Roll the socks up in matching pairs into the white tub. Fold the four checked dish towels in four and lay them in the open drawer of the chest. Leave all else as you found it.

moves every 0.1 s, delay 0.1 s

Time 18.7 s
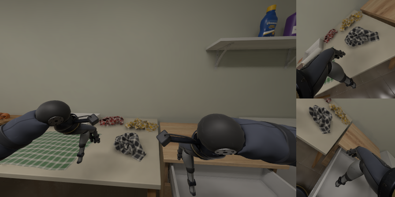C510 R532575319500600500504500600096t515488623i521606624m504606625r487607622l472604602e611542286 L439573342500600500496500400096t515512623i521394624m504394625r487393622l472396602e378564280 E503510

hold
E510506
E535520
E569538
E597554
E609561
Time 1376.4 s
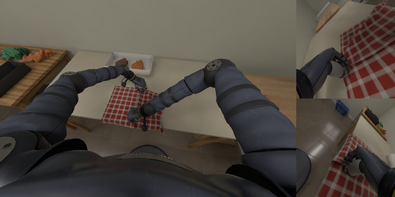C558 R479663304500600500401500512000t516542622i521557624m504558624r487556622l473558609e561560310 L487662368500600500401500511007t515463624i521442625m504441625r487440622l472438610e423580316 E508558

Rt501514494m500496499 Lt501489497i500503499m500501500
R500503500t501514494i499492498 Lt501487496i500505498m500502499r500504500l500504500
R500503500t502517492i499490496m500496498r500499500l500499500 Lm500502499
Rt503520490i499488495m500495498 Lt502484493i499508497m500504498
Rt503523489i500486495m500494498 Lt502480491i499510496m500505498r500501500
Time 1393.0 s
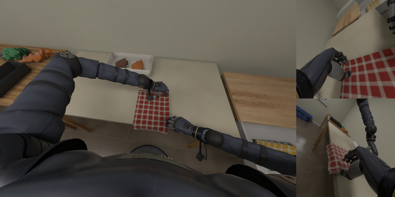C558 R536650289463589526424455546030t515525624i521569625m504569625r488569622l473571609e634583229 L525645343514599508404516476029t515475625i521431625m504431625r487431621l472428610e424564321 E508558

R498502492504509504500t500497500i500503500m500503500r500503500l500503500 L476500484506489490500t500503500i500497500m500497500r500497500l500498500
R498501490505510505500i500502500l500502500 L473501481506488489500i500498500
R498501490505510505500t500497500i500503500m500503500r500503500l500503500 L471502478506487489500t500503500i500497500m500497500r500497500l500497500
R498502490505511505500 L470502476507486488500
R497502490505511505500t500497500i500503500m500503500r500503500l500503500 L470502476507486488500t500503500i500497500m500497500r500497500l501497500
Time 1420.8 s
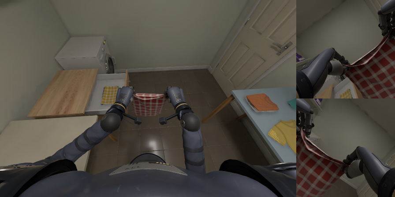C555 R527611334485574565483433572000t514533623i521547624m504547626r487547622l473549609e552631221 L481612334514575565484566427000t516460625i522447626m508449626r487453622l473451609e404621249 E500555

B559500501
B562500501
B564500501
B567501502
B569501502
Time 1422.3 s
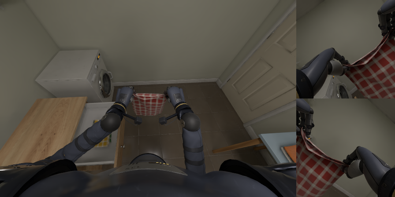C555 R527611334485574565483433572000t514533623i521547624m504547626r487547622l473549609e552631218 L481612334514575565484566427000t516460625i522447626m508449626r487453622l473451609e404621246 E500555

B571500501
B569500501
B567500502
B565500502
B562500502
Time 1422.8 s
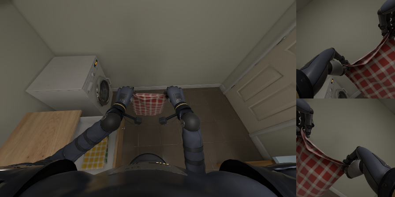C555 R527611334485574565483433572000t514533623i521547624m504547626r487547622l473549609e552631221 L481612334514575565484566427000t516460625i522447626m508449626r487453622l473451609e404621249 E500555

B559500501
B556500501
B552500501
B549500501
B545500501
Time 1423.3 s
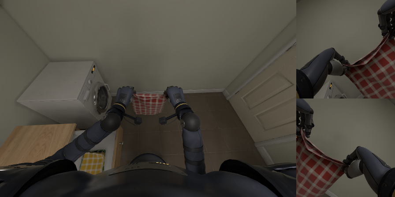C555 R527611334485575565483433573000t514533623i521547624m504547626r487547622l473549609e552631220 L481612334514575565484566427000t516460625i522447626m508449626r487453622l473451609e404621248 E500555

B541500501
B536500501
B531500501
B527500501
B522500500
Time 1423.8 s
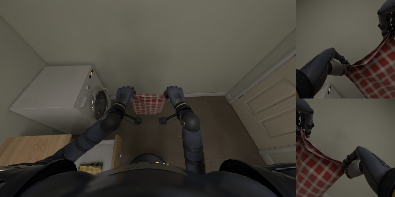C555 R527612334485575565483433573000t514533623i521547624m504547626r487547622l473549609e552631217 L481612334514575565484566427000t516460625i522447626m508449626r487453622l473451609e404621245 E500555

B517500500
B513500500
B508500500
B503500501
B500500504
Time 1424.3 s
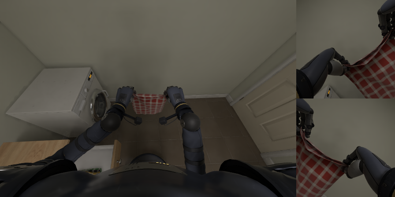C555 R527611334485575565483433573000t514533623i521546624m504547626r487547622l473549609e552631217 L481612334514575565484566427000t517460625i522447626m508449626r487453622l473451609e404621245 E500555

B500500510
B500500517
B500500524
B500500529
R499500500 L499500500 B500500535
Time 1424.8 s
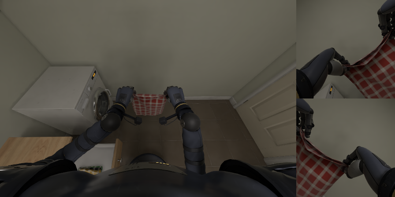C555 R527611334484574565483433572000t514533623i521547624m504547626r487547622l473549609e552631218 L481612334514575565484566427000t516460625i522447626m508449626r487453622l473451609e404621246 E500555

B500500541
B500500547
B500500552
R499500500 B500500556
L499500500 B500500561
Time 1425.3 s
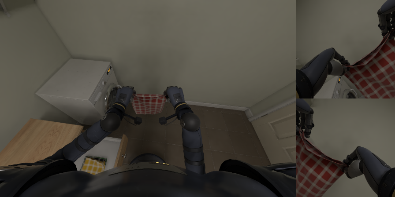C555 R527611334485574565483433572000t515533623i521547624m504547626r487547622l473549609e551631218 L480612334514575565484566427000t516460625i522447626m508449626r487453622l473451609e404621246 E500555

B500500566
B500500570
B500501573
B500501576
R500500500 B500501579
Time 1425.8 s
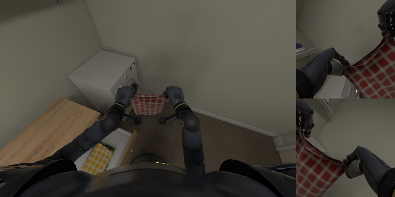C555 R527611334485574565483433572000t515533623i521547624m504547626r487547622l473549609e551631218 L480612334515575565484566427000t516460625i522447626m508449626r487453622l473451609e404621246 E500555

B500501581
B499501583
B499501585
B500501586
B500501586
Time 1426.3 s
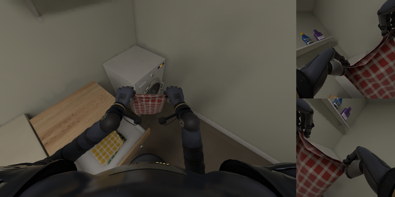C555 R526611334485574565483433572000t515533623i521547624m504547626r487547622l473549609e551631219 L480612334515575565484566427000t516460625i522448626m508449626r487453622l473451609e403621243 E500555

L500500500500499500500 B500501585
B500501585
B500501583
B499501582
B499501580
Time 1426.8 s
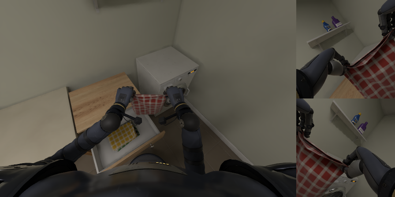C555 R526611334485574565483433572000t515533623i521547624m504547626r487547622l473549609e551631219 L480612334514575565484566427000t516460625i522448626m508449626r487453622l473451609e404621242 E500555

B500501577
B500501574
B499501570
B499501566
B499501562
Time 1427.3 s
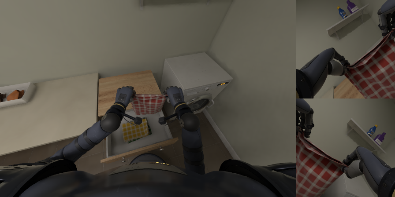C555 R526612334485575565483433572000t515533623i521547624m504547626r487547622l473549609e551631219 L480612334514575565484566427000t516460625i522448626m508449626r487453622l473451609e404621243 E500555

B499501558
B500501553
L501500500 B500501548
B499501541
R501500500 B499501535
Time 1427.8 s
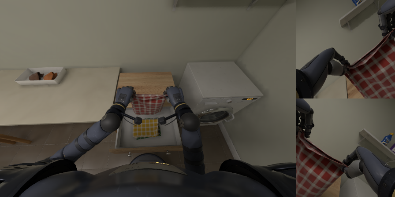C555 R526611334485574565483433572000t515533623i521547624m504547626r487547622l473549609e551631218 L480612334514575565484566427000t516460625i522448626m508449626r487453622l473451609e405621246 E500555

B500501530
R501499499 B500501524
B499501517
R502500500 L501500501500501501500 B499501511
hold
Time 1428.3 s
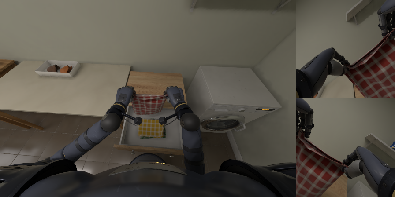C555 R527611334485574565483433572000t515533623i521547624m504547626r487547622l473549609e551631218 L480612334514575565484566427000t516460625i522448626m508449626r487453622l473451609e405621246 E500555

L501500500500500500500
L500500500
hold
hold
B500500500
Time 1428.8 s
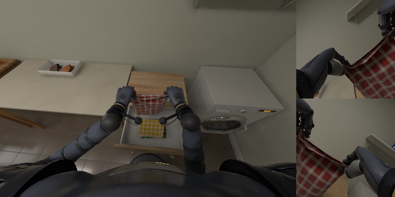C555 R527611334485574565483433572000t515533623i521547624m504547626r487547622l473549609e552631217 L481612334514575565484566427000t516460625i522448626m508449626r487453622l473451609e404621246 E500555

E500511
E500528
E500539
E500533
hold
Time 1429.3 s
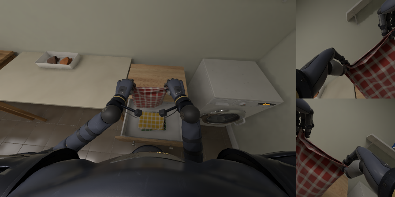C560 R527610335485574565483433572000t515533623i521547624m504547626r487547622l473549609e552629219 L481610335514575565484566427000t516460625i522448626m508449626r487453622l473451609e404620247 E500560

hold
hold
hold
hold
hold
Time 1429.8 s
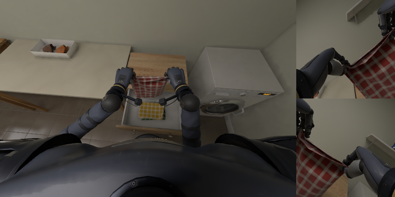C564 R527608336485574565483433572000t515533623i521547624m504547626r487547622l473549609e552628220 L481609336514575565484566427000t516460625i522448626m508449626r487453622l473451609e404618248 E500564

hold
B493500493
B481500481
B471501474
L502497493 B471500479
B482500491
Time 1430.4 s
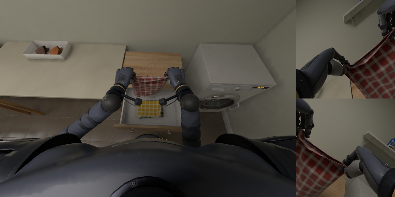C564 R527609336485575565483434573000t515533623i521547624m504547626r487547622l473549609e552628218 L481609336514575564484566427000t516460625i522448626m508449626r487453622l473451609e405618247 E500564

hold
hold
hold
hold
hold
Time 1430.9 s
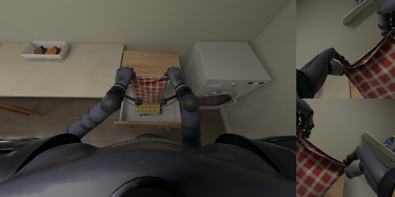C564 R527609336485575565483434573000t515533623i521547624m504547626r487547622l473549609e552628218 L481609336514575564484566427000t516460625i522448626m508449626r487453622l473451609e405618247 E500564

L501497494
hold
hold
hold
hold
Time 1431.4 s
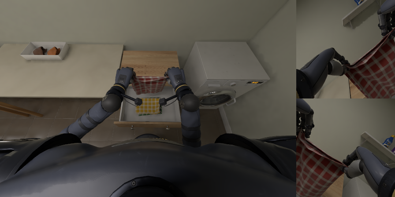C564 R527608336485574565483433572000t515533623i521547624m504547626r487547622l473549609e552628220 L481609336514575565484566427000t516460625i522448626m508449626r487453622l473451609e405618248 E500564

hold
hold
hold
hold
hold
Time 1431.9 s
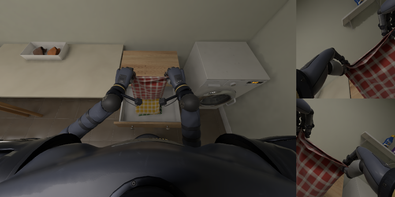C564 R527608336485574565483433572000t515533623i521547624m504547626r487547622l473549609e552628220 L481609336514575565484566427000t516460625i522448626m508449626r487453622l473451609e405618249 E500564

hold
hold
hold
hold
hold
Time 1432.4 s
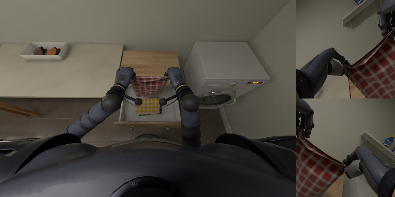C564 R527608336485574565483433572000t515533623i521547624m504547626r487547622l473549609e552628220 L481609336514575565483566427000t516460625i522448626m508449626r487453622l473451609e405618249 E500564

hold
hold
hold
hold
hold
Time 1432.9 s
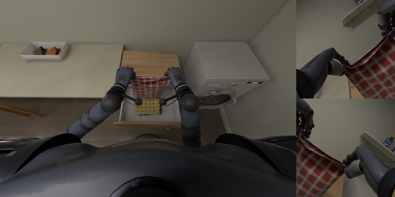C564 R527608336485574565483433572000t515533623i521547624m504547626r487547622l473549609e552628220 L481609336514575565484566427000t516460625i522448626m508449626r487453622l473451609e405618249 E500564

hold
hold
hold
hold
hold
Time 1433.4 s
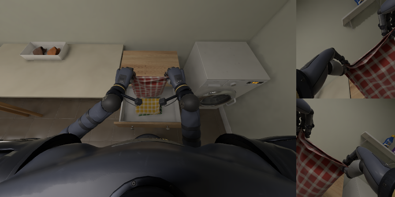C564 R527608336485574565483433572000t515533623i521547624m504547626r487547622l473549609e552628220 L481609336514575565484566427000t516460625i522448626m508449626r487453622l473451609e405618249 E500564

hold
hold
hold
hold
hold
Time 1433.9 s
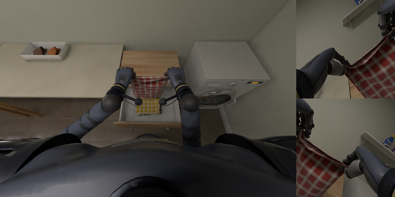C564 R527608336485574565483433572000t515533623i521547624m504547626r487547622l473549609e552628220 L481609336514575565484566427000t516460625i522448626m508449626r487453622l473451609e405618249 E500564

hold
hold
hold
hold
hold
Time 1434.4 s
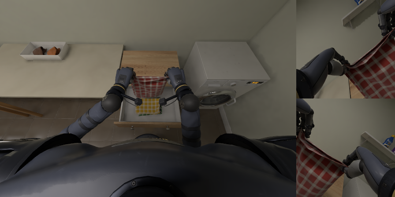C564 R527608336485574565483433572000t515533623i521547624m504547626r487547622l473549609e552628220 L481609336514575565484566427000t516460625i522448626m508449626r487453622l473451609e405618249 E500564

R500502495 L499502495
R499505491499501500500e505498489 L498505491499500500500
R499506489e508498488 L498506489
R499506489499500499500e508497488 L498506489499499500500
R499507489498500499500e507496488 L498507490498499501500
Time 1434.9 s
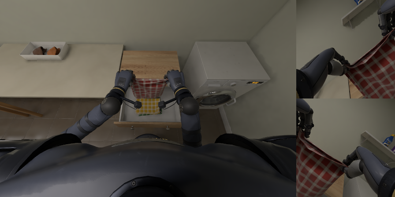C564 R527611332485575564483434573000t515533623i521547624m504547626r487547622l473549609e554627215 L480611332514576564484565426000t516460625i522448626m508449626r487453622l473451609e404618244 E500564

R499507489498501500500e506496487 L498507491
R500508489e506496487 L498507490499500500500
R499508489499501500500e507496487 L498507489499500500500
R499508489499501499500e510496488 L498508489498500501500
R500509489498501499500e513495489 L498509489
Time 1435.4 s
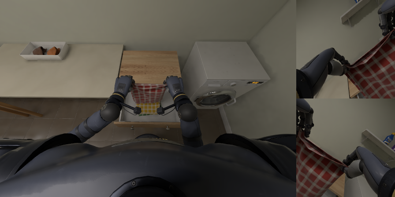C564 R526615327487577562484436575000t515533623i522547624m504547626r487547622l473549609e557625209 L479615327513577562484564425000t516460625i522448626m508449626r487453622l473451609e402618240 E500564

R500509489e514495489 L498510489499499500500
R500510488498500500500e513495488 L498510489498499500500
R500511487498501499500e513495488 L498511488
R500511487498501499500e513494488 L498511487498500501500
R500511488e512493488 L498512487498500501500
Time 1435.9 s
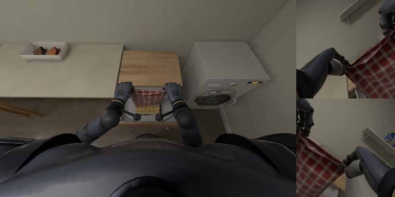C564 R525620320488579560485439578000t515533623i522547624m504547626r487547622l473549609e563622203 L479620321513579560484561423000t516460625i522448626m508449626r487453622l473451609e401617233 E500564

R500512488498501500500e511493488 L498512488
R500514487497501499500e511493489 L498514488498499501500
R500515486498501499500e510492488 L499514487497499501500
R500516485498502499500e509491487 L499515486497499500500
R501516485497502499500e509491488 L499517484497499500500
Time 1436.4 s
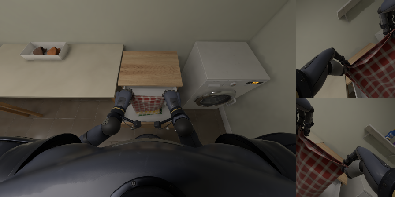C564 R525628312490582557486442580000t515533623i522547624m504547626r487547622l473549609e569617195 L478628313512582556484558420000t516460625i522448626m508449626r487453622l473451609e400615224 E500564

R500517485496501499500e508491489 L499518485497498501500
R501519487496501499500e508493491 L499518487497498501500
R501520492497502500500e509497497 L499520492497498501500
R501521498497502500500e510501504 L500521498497499501500
R502523505497501499500 L500522506497499501500
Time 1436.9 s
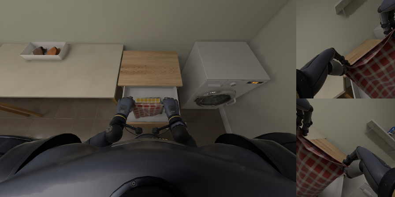C564 R525637307492584553488446584000t515533623i522547624m504547626r487547622l473549609e573615192 L478637307509584553486554417000t516460625i522448626m508449626r487453622l473451609e401614218 E500564

R502523511497500499500 L499522512497500501500
R501519515 L499520515
R501515517498500499500 L499515517499499500500
R502511520 L499510519499499500500
R502508522 L500508521
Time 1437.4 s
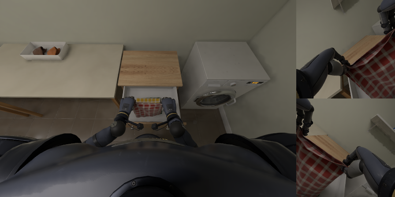C564 R525648313493587549487450586000t515533623i522547624m504547626r487547622l473549609e574619198 L478648314508586550486550415000t516460625i522448626m508449626r487453622l473451609e404617221 E500564

R502506524500501500500 L500506525e503506520
R502505526 L499505527e504505522
R501505527 L499504527500499500500e505505521
R502505527 L499504527e506505521
R502505526500501500500 L499504527e506504520
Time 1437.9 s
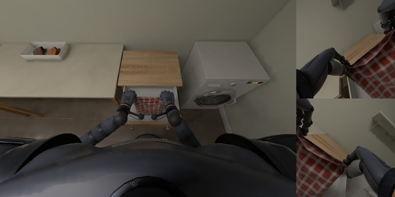C564 R525651326493587550488450586000t515533623i522547624m504547626r487547622l473549609e573624211 L478651326508587549487550414000t516460625i522448626m508449626r487453622l473451609e406620231 E500564

R502505526 L500505526e506503519
R502506524 L499506524e506503517
R502507522e505504524 L499507521500499500500e507503515
R502508520e509502525 L499508520
R502510519500501499500e505502522 L500510519
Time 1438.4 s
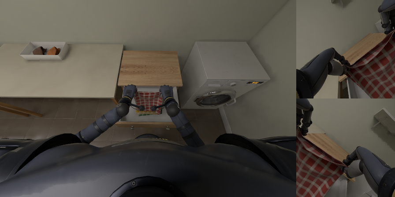C564 R525654338493587550489450586000t515533623i522547624m504547626r487547622l473549609e573628223 L479654339508587549487550414000t516460625i522448626m508449626r487453622l473451609e410622240 E500564

R502512518 L499512518500499501500
R501513517500501500500 L499513517
R501513516e499501516 L499513516500499500500
R502512515e505500518 L499513515
R503513514e502500515 L500513514
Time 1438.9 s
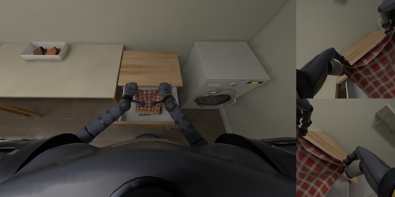C564 R525661348494586550490450586000t515533623i522547624m504547626r487547622l473549609e574629235 L479662349507587549488550414000t516460625i522448626m508449626r487453622l473451609e415624247 E500564

R502513513500501500500e497501512 L499512514
R501512512e499500513 L499511513500499500500
R501512511e503499515 L498512511
R502512511e501499513 L499512510
R502512510 L499511510
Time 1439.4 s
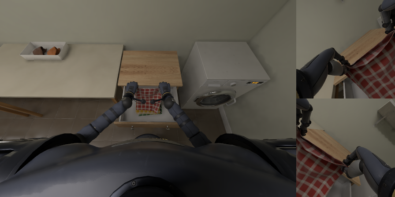C564 R526668354494586550490450586000t515533623i522547624m504547626r487547622l473549609e574629241 L479668355507587549488550414000t516460625i522448626m508449626r487453622l473451609e419625250 E500564

R501511509 L499510510
R501511508e499500510 L499511509
R502511508e502499512 L499511508
R502511509e500499511 L499511508
R502511508 L499510508
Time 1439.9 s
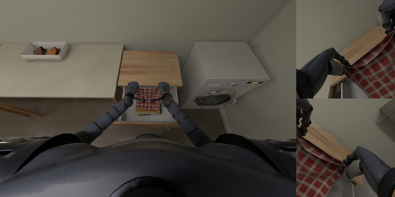C564 R525674358494586550490450586000t515533623i522547624m504547626r487547622l473549609e572629245 L479674359507587549489550414000t516460625i522448626m508449626r487453622l473451609e423626252 E500564

R502510507 L499510507
R501510507 L499511507
R501510506 L498510506
R502507504 L499506504
hold
